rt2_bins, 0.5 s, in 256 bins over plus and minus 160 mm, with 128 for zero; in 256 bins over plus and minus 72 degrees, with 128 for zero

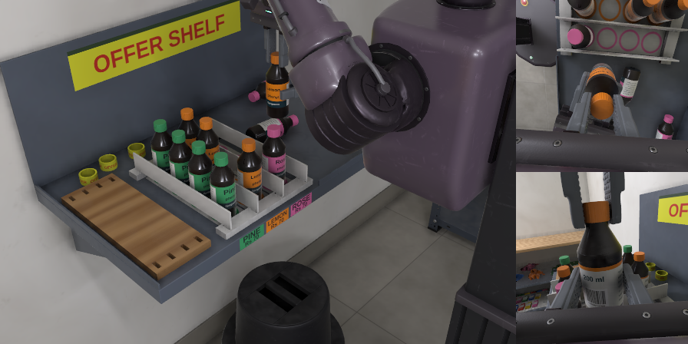R 473 -64 185, 26 96 0, 96 -26 -1, 48. L 474 -61 257, 0 1 -100, 100 0 0, 26. Base. Camera -314 784 743, 59 -58 -56, -71 -70 -2

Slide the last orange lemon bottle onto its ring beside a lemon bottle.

0 128 128 128 127 128 128 107 128 128 128 128 128 128 216 128 128 128
